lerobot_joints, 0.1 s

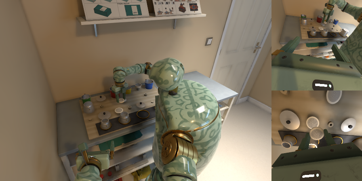R joints 88 70 -69 127 -131 125 -125, 394 -304 986, -1 1 -100, -67 -74 0, 47. L joints 37 78 -22 128 -57 55 -68, 401 181 1089, 16 -93 -32, -98 -17 2, 110. Torso joints 279. Base. Camera 202 594 1637, 8 -84 -53, -100 -10 0
{"right_j1.pos": 87.9, "right_j2.pos": 69.6, "right_j3.pos": -68.6, "right_j4.pos": 126.6, "right_j5.pos": -130.6, "right_j6.pos": 125.4, "right_j7.pos": -125.3, "right_grip.pos": 43, "left_j1.pos": 36.6, "left_j2.pos": 78.4, "left_j3.pos": -21.6, "left_j4.pos": 128.2, "left_j5.pos": -57.2, "left_j6.pos": 55.3, "left_j7.pos": -68.4, "left_grip.pos": 100, "t1.pos": 279.1, "forward.pos": 0.0, "left.pos": 0.0, "turn_left.pos": 0.0}

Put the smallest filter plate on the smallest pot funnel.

{"right_j1.pos": 91.5, "right_j2.pos": 59.7, "right_j3.pos": -71.1, "right_j4.pos": 122.8, "right_j5.pos": -131.8, "right_j6.pos": 127.2, "right_j7.pos": -120.1, "right_grip.pos": 34, "left_j1.pos": 36.5, "left_j2.pos": 78.4, "left_j3.pos": -21.5, "left_j4.pos": 128.1, "left_j5.pos": -57.1, "left_j6.pos": 55.3, "left_j7.pos": -68.6, "left_grip.pos": 100, "t1.pos": 279.3, "forward.pos": -0.1, "left.pos": 0.0, "turn_left.pos": 0.0}
